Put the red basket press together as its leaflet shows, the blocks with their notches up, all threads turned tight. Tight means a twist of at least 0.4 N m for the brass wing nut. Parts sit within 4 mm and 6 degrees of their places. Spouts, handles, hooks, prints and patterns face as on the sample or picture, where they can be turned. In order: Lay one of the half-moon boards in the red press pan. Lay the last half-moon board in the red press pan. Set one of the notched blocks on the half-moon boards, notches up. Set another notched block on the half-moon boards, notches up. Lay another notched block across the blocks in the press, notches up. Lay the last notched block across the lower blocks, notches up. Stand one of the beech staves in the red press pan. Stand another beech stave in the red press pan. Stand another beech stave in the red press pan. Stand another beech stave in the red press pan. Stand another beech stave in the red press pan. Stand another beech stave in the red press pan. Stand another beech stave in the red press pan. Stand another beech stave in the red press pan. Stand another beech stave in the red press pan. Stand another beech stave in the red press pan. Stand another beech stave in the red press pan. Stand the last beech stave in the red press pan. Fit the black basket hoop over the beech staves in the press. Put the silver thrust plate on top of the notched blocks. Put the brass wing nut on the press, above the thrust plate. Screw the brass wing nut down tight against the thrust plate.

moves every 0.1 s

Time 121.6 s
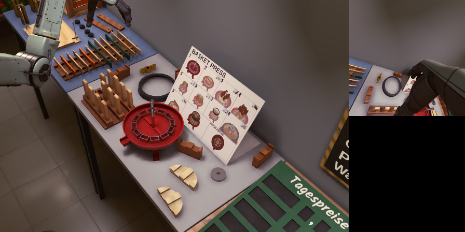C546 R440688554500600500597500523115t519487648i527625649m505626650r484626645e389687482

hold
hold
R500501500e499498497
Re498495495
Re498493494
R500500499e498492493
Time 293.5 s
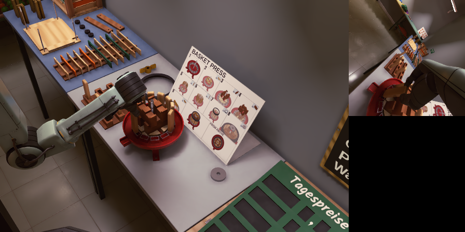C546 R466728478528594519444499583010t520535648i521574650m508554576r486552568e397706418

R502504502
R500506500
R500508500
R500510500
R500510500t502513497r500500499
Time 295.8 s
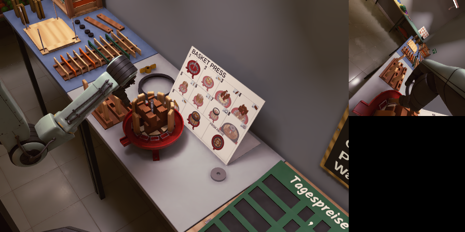C546 R453726493522597514444500583017t519530649i520582650m508551585r487549577e396706421

R461499544497499507500
R461499544497499507500m500500503
R461500544497499506500m500501502r500500501
R461500545497499506500m500501502
R461501545497500507500
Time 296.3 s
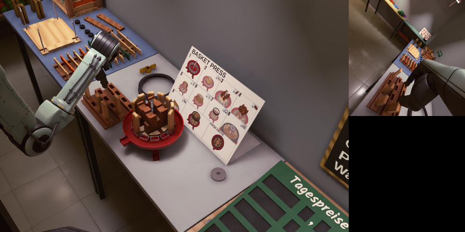C546 R431726517511599506443501582018t519530649i520582650m508552589r487549580e398705429

R461508545498500507500
R462517544498499506500
R465527539498499506500
R471532533498499505500
R481526521499500503500
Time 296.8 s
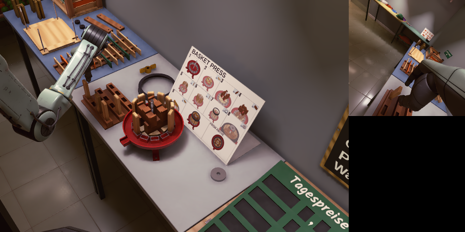C546 R413739538501600500442501582018t519530649i520582650m508553589r487549580e398703440

R491515511
R497506504501500501500
hold
hold
R500501500
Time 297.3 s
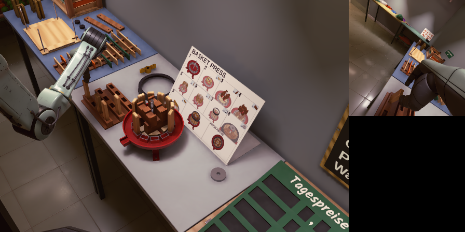C546 R411741539500600500442499582018t519530649i520582650m508553589r487549580e398703441

hold
hold
hold
R501501499
R501504498501500500500
R501510498
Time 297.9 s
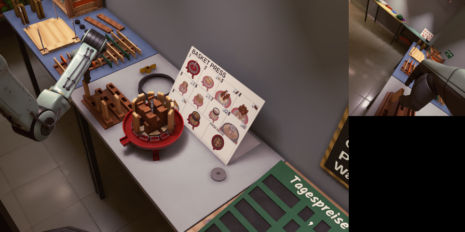C546 R411743539500600501442499582018t519530649i520582650m508553589r487549580e398703440

R500514499
R500512500
R500507500
R500503500
hold
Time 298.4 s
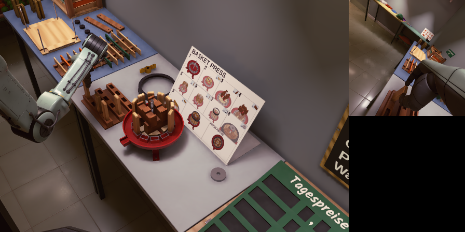C546 R411747539500600501442499582018t519530649i520582650m508553589r487549580e397703439

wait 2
Rt500503500i501495500
Rt500505500i501494500
Rt500505500i501494500
Rt500504500i501494500
Rt500501499i500497499
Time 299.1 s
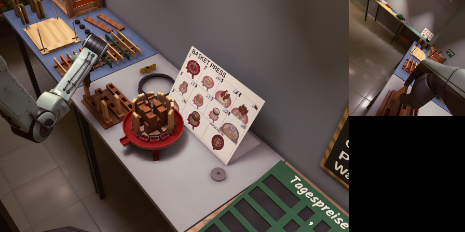C546 R411747539500600501442499582011t520534649i521576651m508553590r487549580e397703439

Rt501506498i501493497m500500498r500500498
Rt501512497i501489496m500500496r500500496
Rt501513497i501489497
R500498500m500500496r500500497
R500494500i502489497m500500496r500500497
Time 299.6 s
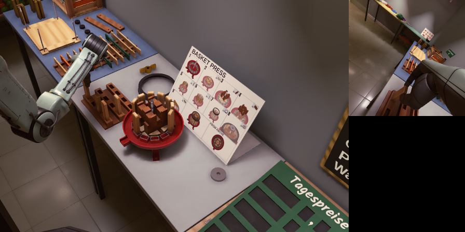C546 R411747539500600501442499582010t520535648i521575650m508553585r487549576e397703439

R500484500m500500496r500500497
R500470500m500500496r500501497
R502459498500501500500m500500496r500501497
R504454496500503500500
R511452489499509501500m500500497r500501497
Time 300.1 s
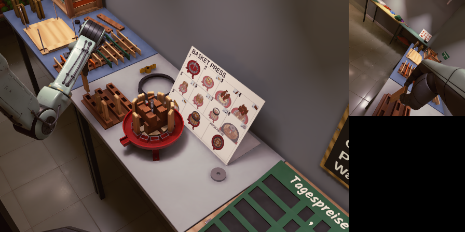C546 R412730538500600502444498583010t520535648i521575650m508553579r487550571e398702442

R522450479499518501500
R531452470499525500500m500501497r500501498
R537456463499531500500
R540465460499534501500
R541479459499534501500
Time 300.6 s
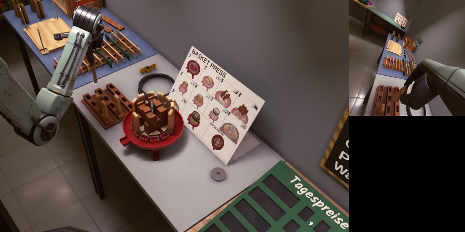C546 R429705521499600502490498599010t520535648i521575650m508554575r487551568e400703436

R541490460499534500500
R542497460499535499500
R542501460498535500500
R542502459498535500500
R542501459499534499500
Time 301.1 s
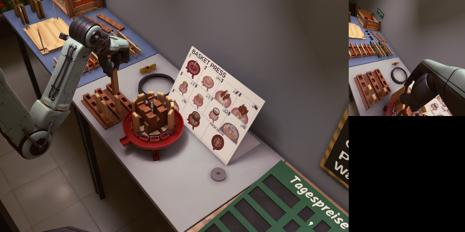C546 R451703499499600502552499585010t519535648i521575650m508554575r487551568e397706426

R541501460499534499500
R541501460498535500500
R542501460498535500500
R541501461498534499500
R538501463498532499500
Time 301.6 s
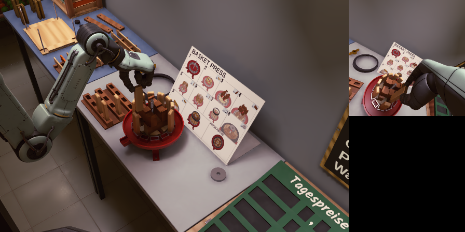C546 R474703478499600502593500537010t519535648i521575650m508554575r487551568e399706424

R531504469499526499500
R522510479499518499500
R512520489499510499500
R505534496499504499500
R501542499
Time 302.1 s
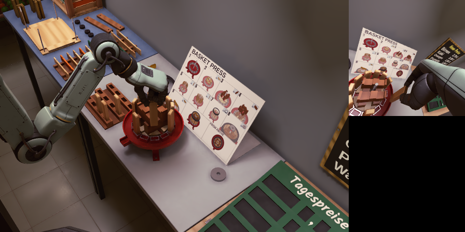C546 R484712468500600501600500508010t519535648i521575650m508554575r487551568e397706422

R499543499
R499535499
R500521500
R500510500
hold
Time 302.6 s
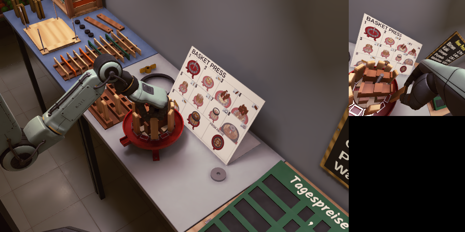C546 R484727468500600501600500508010t519535648i521575650m508554575r487551568e390707417

Rt502512497r500501499
hold
R500500500
hold
hold
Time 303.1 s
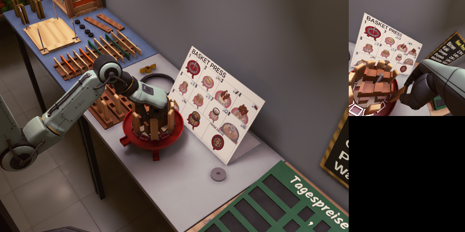C546 R484727468501600501600499508010t520535648i521575650m508554575r487552567e389707417

R500500503499501500500
R500501505
R500502507499501500500
R500503508499502501500
R500503506
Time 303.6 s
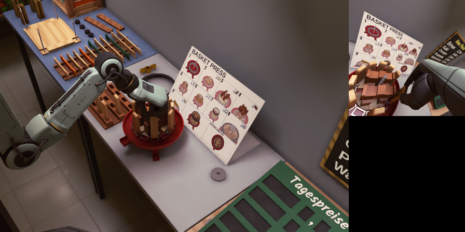C546 R484728471500600499600500505010t520535648i521575650m508554575r487552567e391707419

R500504504
R500506502
R500508500
R499509499
R499509500
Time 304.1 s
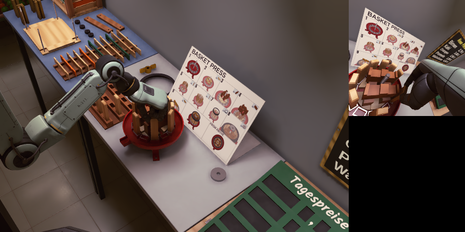C546 R484732472500600499600500505010t520535648i521575650m508554575r487552567e390707418

R500508500
R500506500
R500504500
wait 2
Rt502509498i501492498
Rt500503499i500497499
Rt500499500i500501500
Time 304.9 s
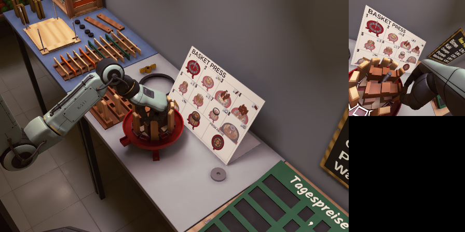C546 R484734472500600499600500505011t520535648i521575650m508554575r487552567e390707418

R500499500500499500500
R500496500500500500500t500499500i500501500
R500490500
R498478503t500498500i500502500
R494469507500498500500i499503500m500499502r500499502
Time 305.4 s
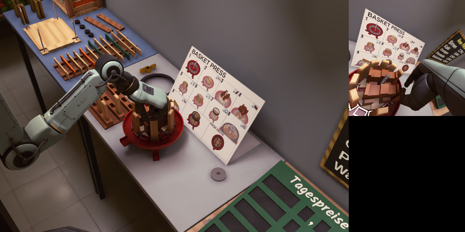C546 R483729472500600499600500505014t520533648i521577650m508554575r487552567e391707419

R485472517500494500500i499503500m500499507r500498506
R477481528500491499500r500499506
R469491537500489499500i500501500m500499507r500499507
R464497542501487500500m500500503r500499506
R463504544501486500500m500500503r500498505
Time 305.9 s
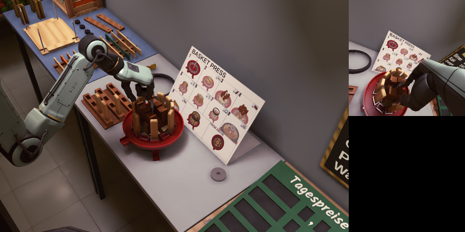C546 R470720488502600499597498523016t520532648i520581650m508552584r487550577e391706421

R463510544501486500500m500500503r500499503
R463523544501486500500
R463535543501487500500m500500503
R466541539502488500500m500500503
R472539533502489500500
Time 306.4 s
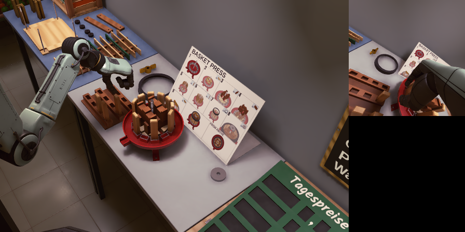C546 R450734512503600500589497546016t520532648i520581650m508552588r487549579e388707421

R482528521502493501500
R491515510501497501500
R497507503
R499502501501499500500
R500501500
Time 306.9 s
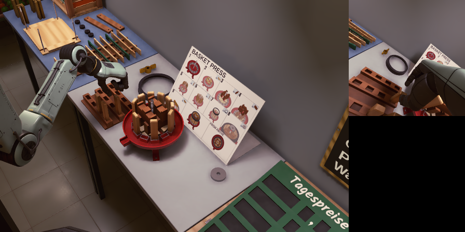C546 R445742518503600502585497552016t520532648i520581650m508552589r487549579e388707420

hold
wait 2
R500500499
R500500498
R501501498501500500500
R501503498
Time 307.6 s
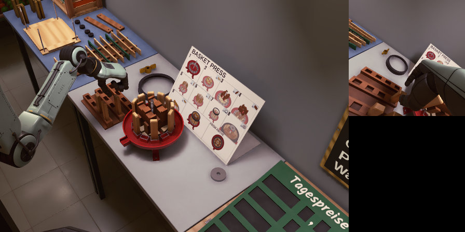C546 R445742517503600503585496552016t520532648i520581650m508552589r487549579e387707419

R500509499
R500514500
R500512500
R500507500
R500504500
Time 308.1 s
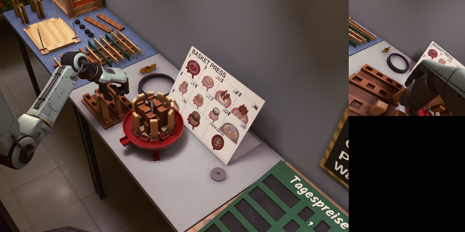C546 R445747517503600503585496552016t520532648i520581650m508552589r487549579e387707418

hold
hold
hold
Rt500503500i500496500
Rt500504500i500495500
Rt500504500i500495500
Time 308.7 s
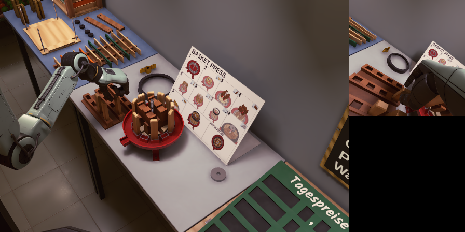C546 R445748517503600503585496552011t520535648i521577650m508552589r487549579e387707418

Rt500504500i501495500
Ri501495500
Rt500503500i501495500
Rt499503500i500495500
Rt499504500i500495500
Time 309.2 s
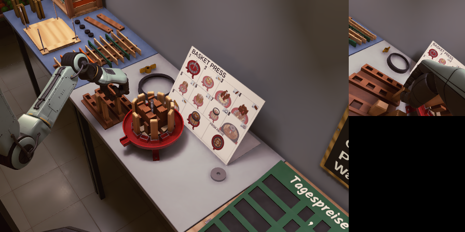C546 R445748517503600503585496552002t519539648i521570650m508552589r487549579e387707418

Rt500504500i501495500
Rt501500500i500498499
Rt501505499i501494498m500500499r500500499
Rt501510497i502490496m500500496r500500496
Rt501513496i502488496
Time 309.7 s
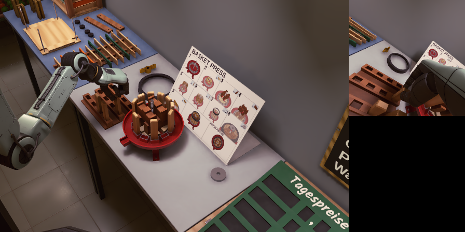C546 R445748517503600503585496552000t520541649i522567650m508552587r487549577e387707418

Rm500500496r500500496
R500497500t501512496i502488496m500500496r500500497
R500494500i502487496m500500496r500500497
R500484500m500500496r500501497
R500471500
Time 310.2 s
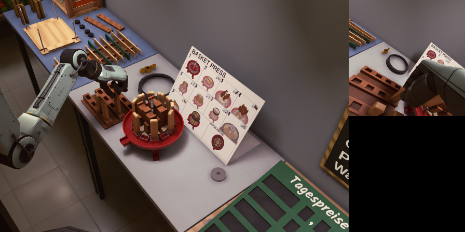C546 R445743517503600503585496552000t519541648i522567650m508552581r487549572e387707418

R500460500m500500496r500501497
R500454500
R503451494499499501500m500501497r500501497
R509451485499496501500
R515454475500492500500
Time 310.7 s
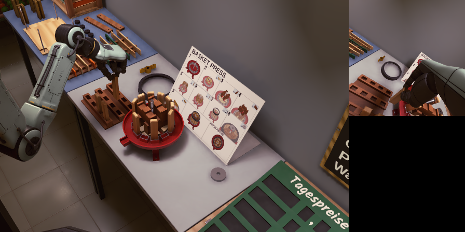C546 R447717513502600503583496556000t519541648i522567650m508553576r487551568e390706425

R520458466500489500500
R523462460499488500500
R523471460499488500500
R522480462499488500500
R521486463499489500500
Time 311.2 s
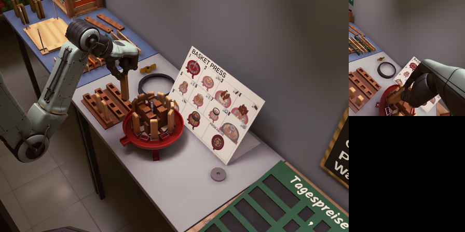C546 R459701492502600504568496573000t519541648i522567650m508553576r487551568e396706424

R521492464499489500500
R521498464499489500500
R521504464500489500500
R519514467500490500500
R516525472499492500500
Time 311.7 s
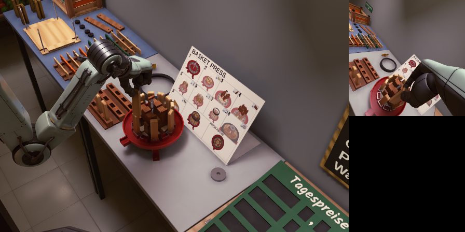C546 R470704473501600504552496586000t519541648i522567650m508553576r487551568e399706420

R509537484499495500500
R503544494
R500545499
R499537500
R499524500
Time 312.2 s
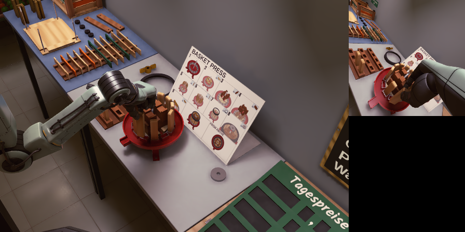C546 R471725470501600504549496587000t519541648i522567650m508553576r487551568e388707415

R500512500500500499500
hold
hold
R500500500
hold
R500500500t503513497m500501499r500501500
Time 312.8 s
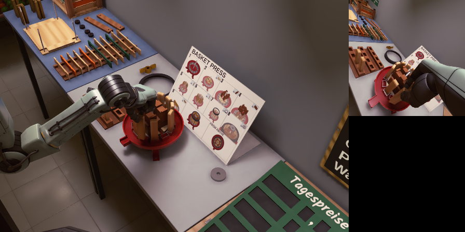C546 R472727470501600504549496587000t519541648i522567650m508553576r487551568e386707415

hold
hold
hold
R501500503
R502501505501501500500
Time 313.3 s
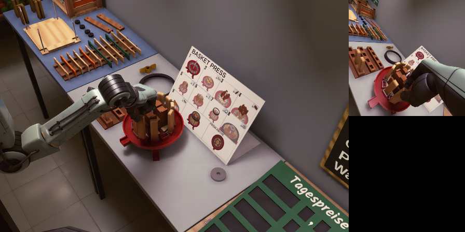C546 R472727471501600504549496587000t520541649i522567650m508554576r487552568e387707415

R504502506502501499500
R504503507503501499500
R503503505
R501504503501501500500
R500506501
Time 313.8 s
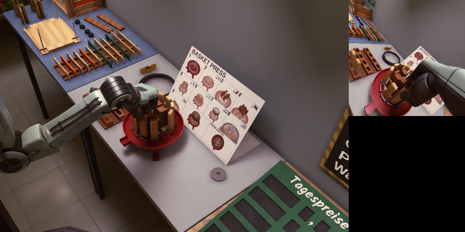C546 R473729474502600507551493586000t520541649i522567650m508554576r487552568e386707415

R500508500
R500509500
R500511500
R500511500
R500508500
